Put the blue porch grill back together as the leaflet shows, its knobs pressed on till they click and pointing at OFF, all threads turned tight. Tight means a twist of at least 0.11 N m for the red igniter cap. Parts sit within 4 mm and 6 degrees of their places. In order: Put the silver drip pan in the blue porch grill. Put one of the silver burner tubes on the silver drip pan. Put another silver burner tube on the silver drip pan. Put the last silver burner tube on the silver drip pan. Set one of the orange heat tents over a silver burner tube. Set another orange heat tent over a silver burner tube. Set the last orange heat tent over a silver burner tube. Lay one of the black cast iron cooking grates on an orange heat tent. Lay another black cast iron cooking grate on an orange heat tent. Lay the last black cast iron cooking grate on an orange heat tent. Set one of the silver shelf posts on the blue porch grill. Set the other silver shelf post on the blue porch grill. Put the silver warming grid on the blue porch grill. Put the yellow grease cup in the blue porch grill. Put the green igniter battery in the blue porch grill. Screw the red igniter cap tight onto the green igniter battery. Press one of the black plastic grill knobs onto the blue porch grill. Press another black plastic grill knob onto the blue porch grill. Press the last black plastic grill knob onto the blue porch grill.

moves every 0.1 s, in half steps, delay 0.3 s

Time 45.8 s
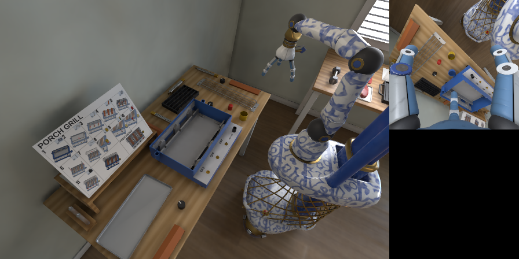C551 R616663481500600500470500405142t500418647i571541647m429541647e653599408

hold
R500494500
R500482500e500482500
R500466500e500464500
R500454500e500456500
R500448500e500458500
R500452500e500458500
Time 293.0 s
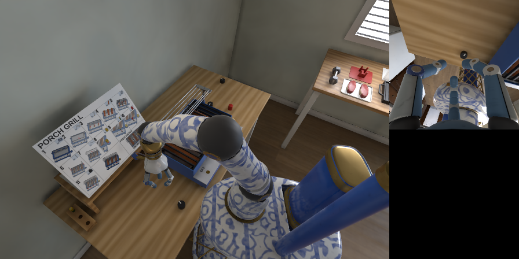C551 R467699336508597477576509564036t500474647i523513647m477513647e511588307

B522523510
B512513506
hold
hold
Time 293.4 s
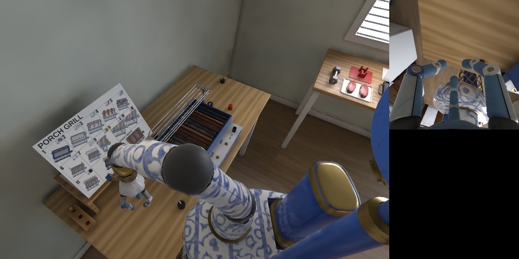C551 R453699318509597477573509568036t500474647i523513647m477513647e500588295

hold
hold
hold
hold
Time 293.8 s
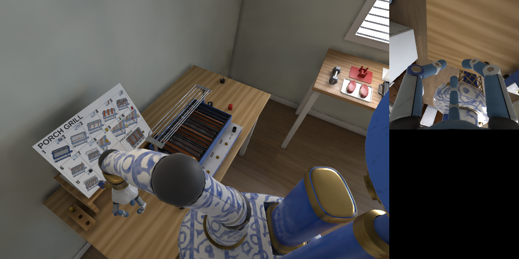C551 R450698314509597477572509568036t500474647i523513647m477513647e497588291

R470488505500484504500
R436476508502464510500
R407466511504448512500
R390458515505436515500
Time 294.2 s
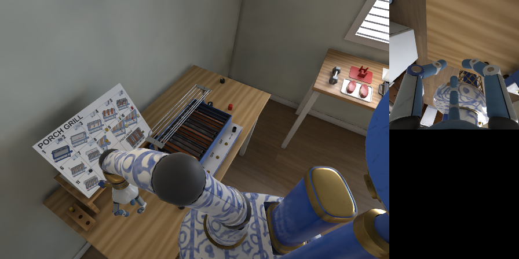C551 R450698314509597477572509568036t500474647i523513647m477513647e497588291

R381454516506428518500
R379452515506424518500
R381448516506420516500
R383446516506418516500
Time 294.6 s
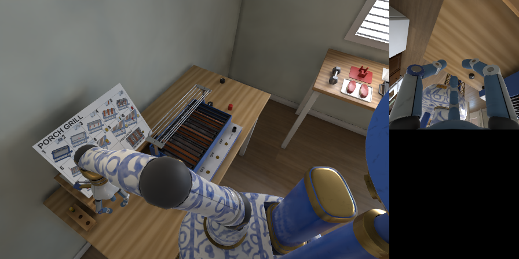C551 R428690317508598484536512592036t500474647i523513647m477513647e486595292

R394448515507418514500
R411450511508420512500
R436460508507436509500
R456470506506452507500
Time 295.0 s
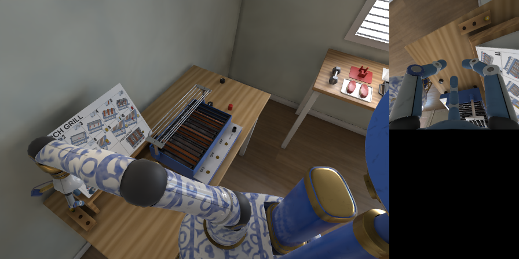C551 R403679320504600493476508597036t500474647i523513647m477513647e474605298

R464478504507456505500
R460490503507448503500
R455524505510434502500
R450560505512422503500
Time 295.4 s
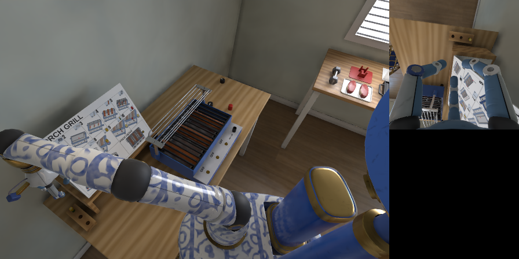C551 R390671322501600499436501577036t500474647i523513647m477513647e467613302

R455592505512422503500
R464610504513430501500
R478608502508450501500
R487600499504472502500e490524483
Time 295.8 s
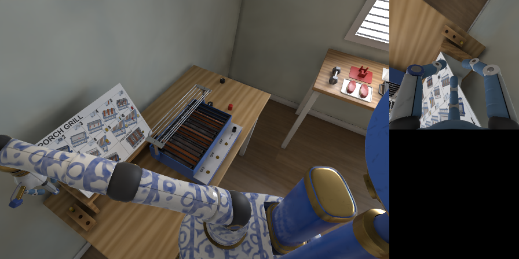C551 R380679323497600506406495535036t500474647i523513647m477513647e460623304

R496592500504488502500
R497590501
R500588500
R503588499
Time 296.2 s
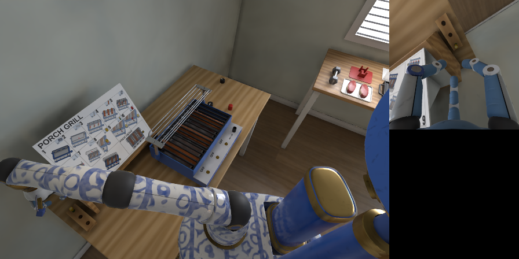C551 R375702324495599510400494504036t500474647i523513647m477513647e457630301

R501578498
R500564500
R500540500
R500518500
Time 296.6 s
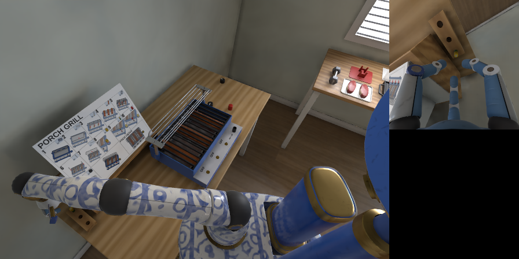C551 R375721324495599511400494503036t500474647i523513647m477513647e455637301

R500504500
hold
hold
hold
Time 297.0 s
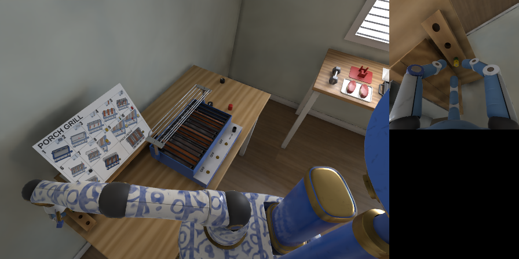C551 R375729324494599511400494503036t500474647i523513647m477513647e454640301

hold
R489508511510500506500
R480518518520500510500
R484530513517500507500
R493538506507500503500
R497542503
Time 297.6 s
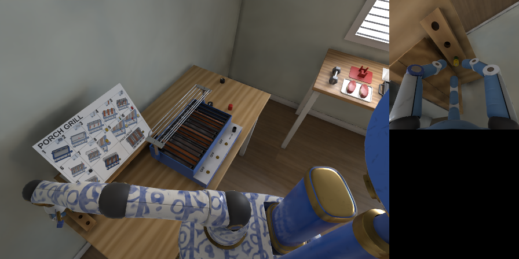C551 R374730325491598516400491503036t500474647i523513647m477513647e454641299

R500540500
R500526500
hold
hold
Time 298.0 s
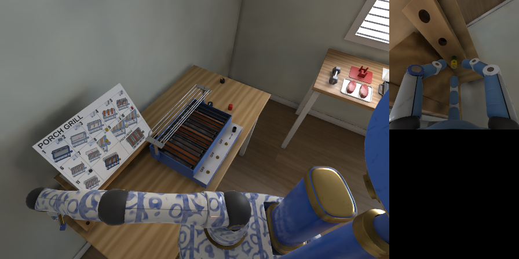C551 R372737327489597521401489503036t500474647i523513647m477513647e453646298

Rt500504500i497499500m502499500
Rt500506500i495498500m504498500
Rt500506500i495498500m504498500
Rt500506500i495497500m504498500
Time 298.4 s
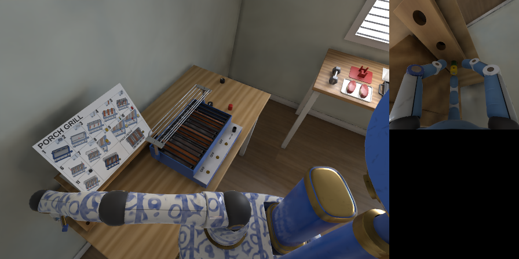C551 R372740327489597521401488503035t500475647i523513647m478513647e452648298

Rt500506500i495497500m504498500
Rt500506500i495497500m504498500
Rt500506500i495497500m504497500
Rt500506500i495497500m505497500
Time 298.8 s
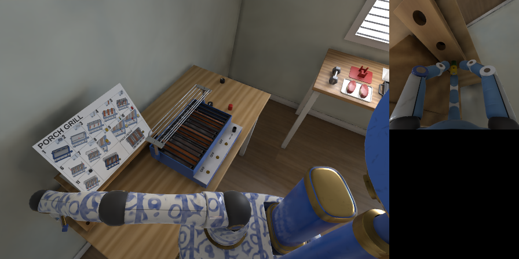C551 R372740327489597521401488503022t500483647i517510647m482510647e452648298

Rt500506500i495497500m505497500
Rt500502499i499499499m501500499
Rt500505497i494496496m506497497
Rt500509494i488493492m511494493
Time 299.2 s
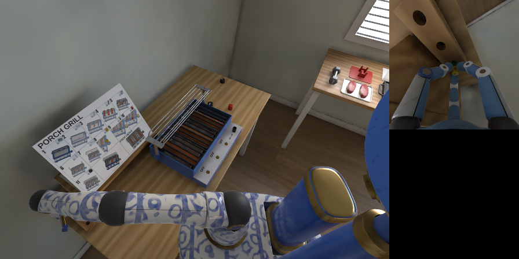C551 R372740327489597521401488503012t500489648i512507648m486508647e452648298

Rt500512494i485492491m514491492
Rt500511494
Rm513492493
hold
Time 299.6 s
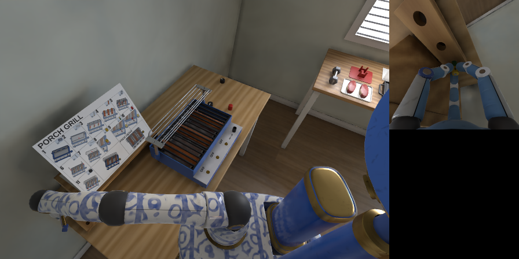C551 R372740327489597521401488503009t500490646i511507646m487507646e452648298

hold
R500468500
R500432500
R502400501
R500382500
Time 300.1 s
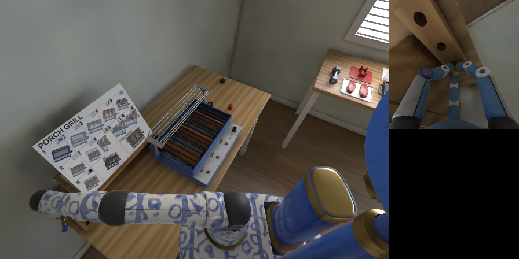C551 R372740327489597521401489503009t500490646i511507646m487507646e452648298

R500372500
R504370502
R511372505
R525382508500502500500
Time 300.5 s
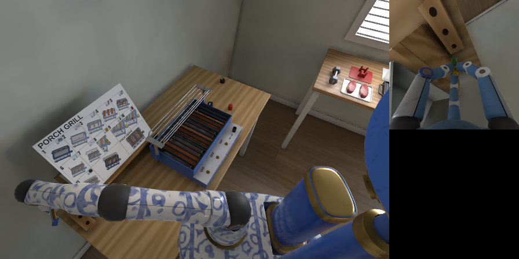C551 R372714327489597521401488502009t500490646i511507646m487507646e456633298

R563414515500506500500e551410482
R601450523501506498500e572394472
R622470529501506498500e585396479
R626478531499508497500
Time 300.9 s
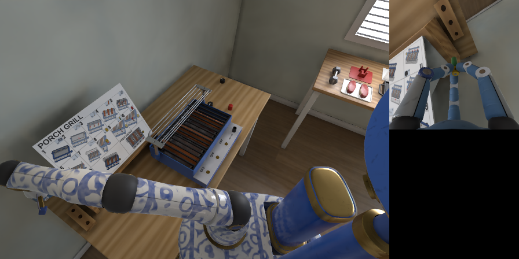C551 R378690329489597521401487504009t500490646i511507646m487507646e464617297

R626480531499508497500
R626480531501508498500
R626478535501508498500
R622478540499510497500
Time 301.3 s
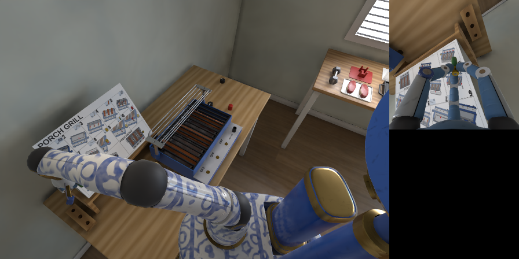C551 R401685334489597521401487508009t500490646i511507646m487507646e478601294

R616476550499510497500
R612474559499510497500
R607474570499510497500
R599472580502510496500
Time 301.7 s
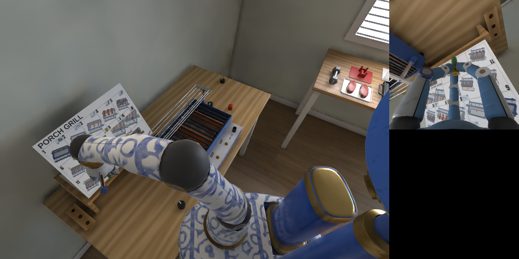C551 R431679344490597522402487515009t500490646i511507646m487507646e504584299

R593472589502510496500
R591476590501512498500
R594490587501512498500
R597504579501512498500
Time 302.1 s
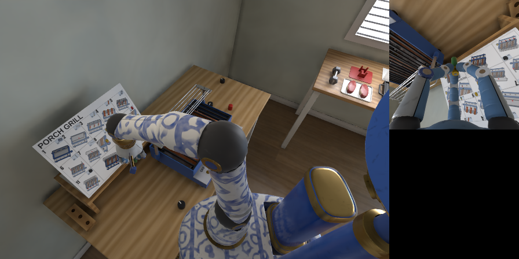C551 R452673360493597522403488522009t500490646i511507646m487507646e519580305

R591518564501512498500
R579528550501512498500
R560530533501510498500
R550528525501508498500
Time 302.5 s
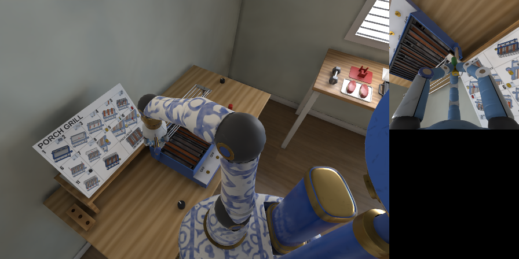C551 R473673377495597522405488530009t500490646i511507646m487507646e526579309

R560534532501508498500
R580542542501508498500
R596542555500508500500
R602536562502508501500
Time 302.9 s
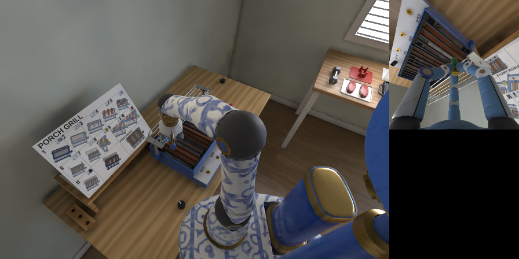C551 R486680384497597522407489536009t500490646i511507646m487507646e525579310

R603530569503508499500
R602526573501506498500
R601526575500506500500
R604526573503506499500
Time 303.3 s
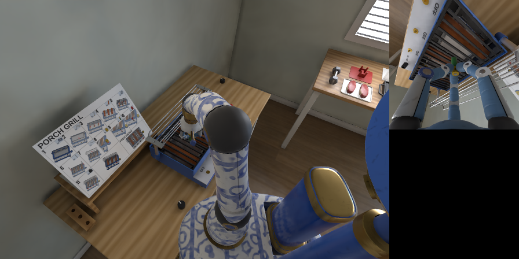C551 R507689397498597523410489542009t500491646i511507646m487507646e518581317

R604524573503506499500
R602522573t500510495m513493493e503536586
R604524573500504500500e513540588
R601524575503506499500
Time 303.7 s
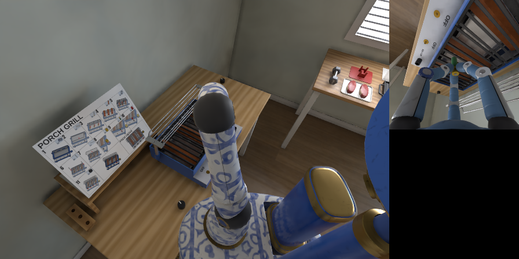C551 R530694414499597523412489546009t500491646i511507646m487507646e515587334

R601524575503506499500
R595524568503506499500
R567532547
R534540527
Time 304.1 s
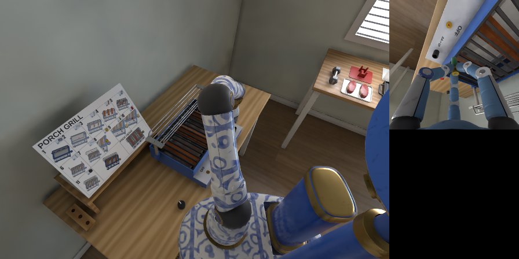C551 R549699428500597523413489549009t500491646i511507646m488507646e518594349

R512530512
R504514506
R501502503500500500500
hold
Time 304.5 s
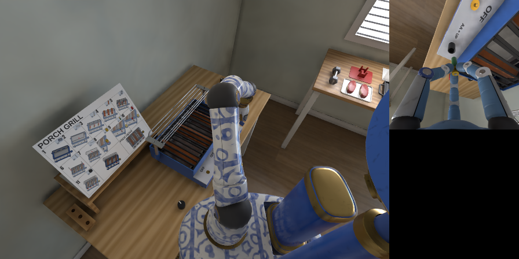C551 R562707437501597523414489551009t500491646i511507646m488507646e526604363

hold
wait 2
R505504493497502507500
R511508489494504515500
R512514492496504514500
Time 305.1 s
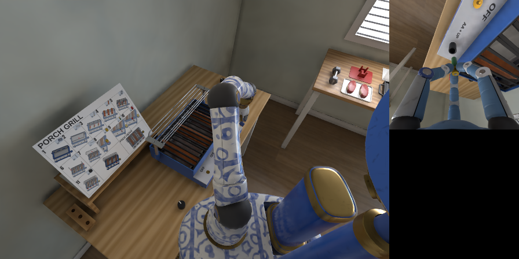C551 R562708437501597523414489551009t500491646i511507646m488507646e526605363

R505518498
R501520498499500502500
R500520500
R500522500
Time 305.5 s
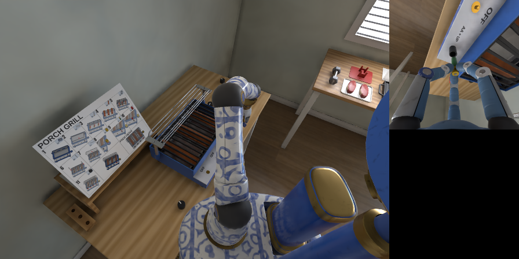C551 R564710436494598521417483553009t500491646i511507646m488507646e531606365

R500528500
R500534500
R500534500
R500522500
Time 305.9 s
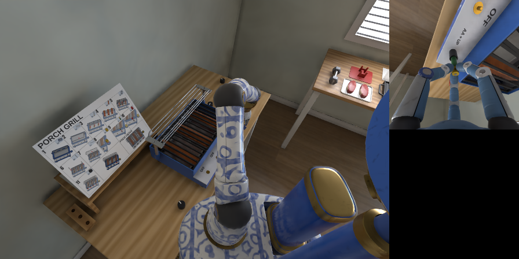C551 R564715436493598520417483553009t500490646i511507646m488507646e532608367

hold
hold
R499502502t500505498i493496497m507497497
Rt500499500i499500500m501500500
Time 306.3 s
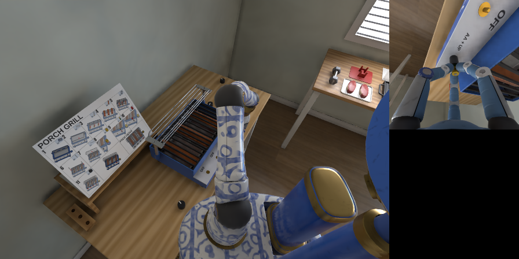C551 R564720435493598520417483553009t500490646i511506646m487507646e532610369

Ri501501500m499500500
Rt500499500i501501500m499501500
Rt500498500i502501500m498501500
Rt500497500i502501500m498502500
Rt500488500i507505500m493504500
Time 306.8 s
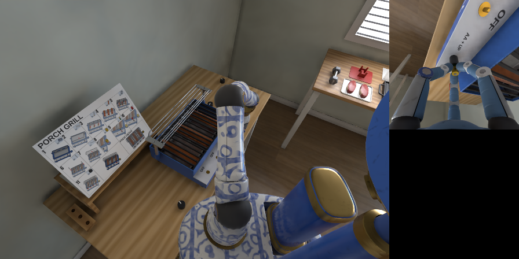C551 R564721436493598520417483553012t500489647i513507647m486508647e532610369

Rt500485500i507504500m493504500
R500500500t500489500m495502500
Rt500497500m498501500
hold
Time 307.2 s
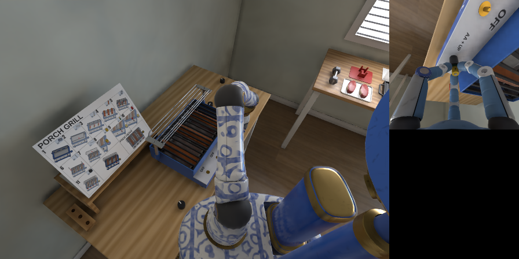C551 R564721436493598520417483553023t500481647i517510647m482510646e532610369

Rt500502500
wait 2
R500476500t500494500i505503500m495503500e490492494
R500452500t500491500i508505500m492504500
R498442499i507504500m493504500
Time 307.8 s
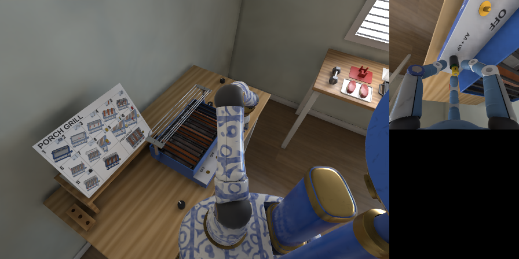C551 R564721436493598520417483553032t500476647i521512647m479512646e532611369

R501446498
R500468500
hold
hold
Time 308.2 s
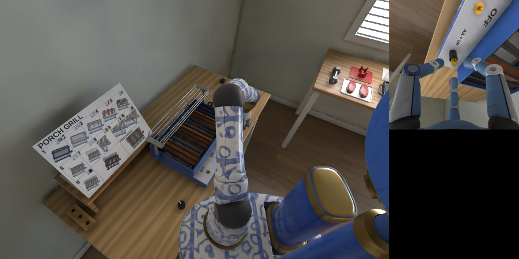C551 R564711436493598520417483553048t500467647i528516647m472516646e530606365

hold
hold
B498498500
B495496500
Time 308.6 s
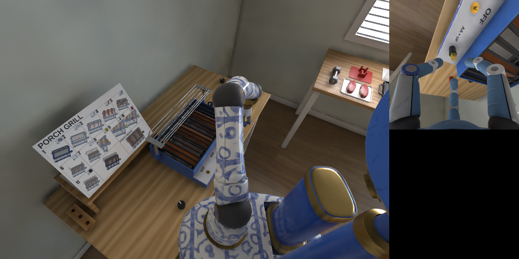C551 R564709436493598520417483553050t500467647i528516647m471516646e530605364

B491493500
B488490499
B484487499
B481485500
B478483500
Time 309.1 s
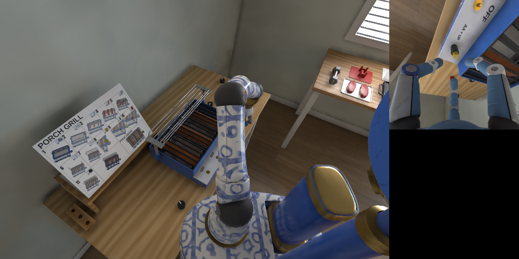C551 R567709438493598520417483553050t500467647i528516647m471516646e534605367

B476480499
B473478499
B470476499
B468475499
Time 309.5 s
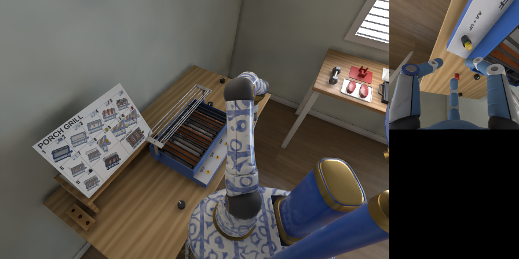C551 R576709444493598520417483553050t500467647i528516647m471516646e543605374

B467473499
B466472499
B465472499
B464471499
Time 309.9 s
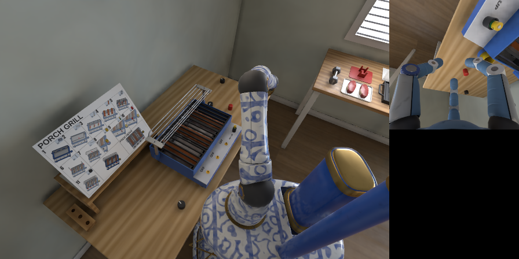C551 R590709454493598520417483553050t500467647i528516647m471516646e557605385

B463471499
B464471499
B465471499
B465472499
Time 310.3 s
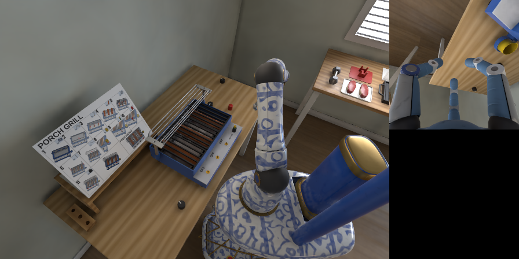C551 R606709466493598520417483553050t500467647i528516647m471516646e574605397

B466473499
R501498498 B468474499
B470476499
B472478499
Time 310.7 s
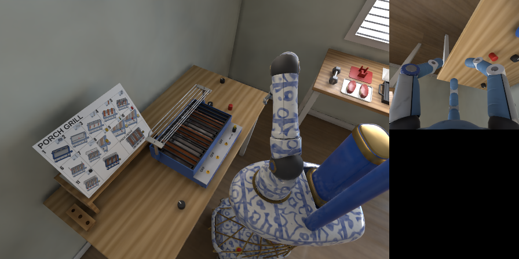C551 R622709478493598520417483554050t500467647i528516647m471516646e589605409

B474479499
B477481499
B480484499
B483487500
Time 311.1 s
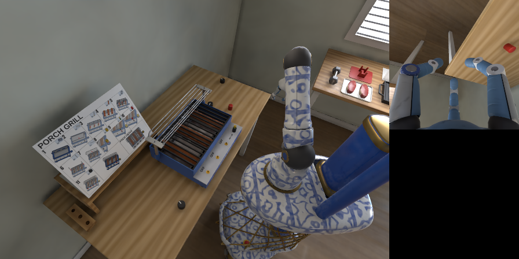C551 R636709488493598520417483554050t500467647i528516647m471516646e602605418

B487489500
B491492500
B494495500
hold
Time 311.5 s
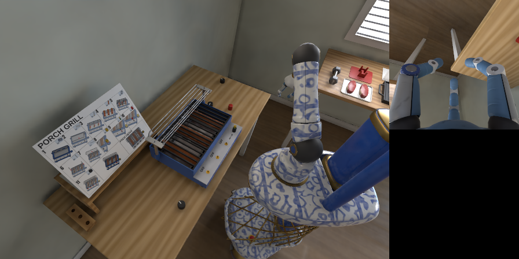C551 R644709494493598520418483554050t500467647i528516647m471516646e610605424

hold
hold
hold
hold
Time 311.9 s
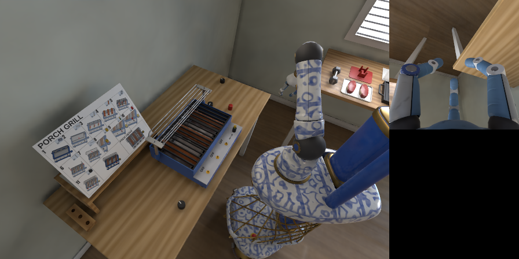C551 R647709496493598520418483554050t500467647i528516647m471516646e612605425

R471508501499486497500
R439518505496472494500
R410526508496458490500
R390532509496448490500
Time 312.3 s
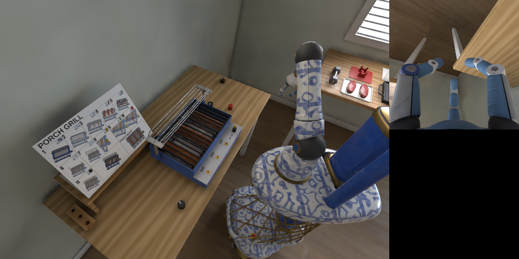C551 R646709496493598520417483553050t500467647i528516647m471516646e611605425

R384534508494444489500
R388534508494446489500
R407530505495456491500
R427520504496466494500e464518504
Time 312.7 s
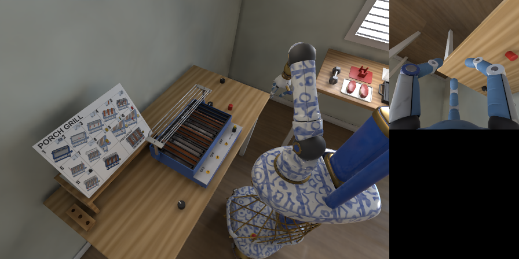C551 R626715497495599515403491523050t500467647i528516647m471516646e602608426

R440518503497470497500e470518505
R437518506497468497500
R417526507495460496500
R395532508493450495500
